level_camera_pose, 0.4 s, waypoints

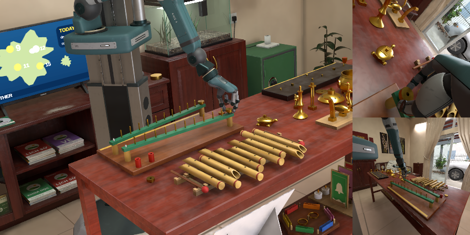R 140 677 1813, 0 100 0, 88 0 -47, 12, tips 15 28 124, 16 67 125, 7 44 64. Base. Camera 1551, -4 36 93, 100 10 0
R535669703500600500588500453012t500500500i500500500m500500500 B500500500

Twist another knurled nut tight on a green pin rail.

R535669703500600500588500453009t483504500i516496500m500500504
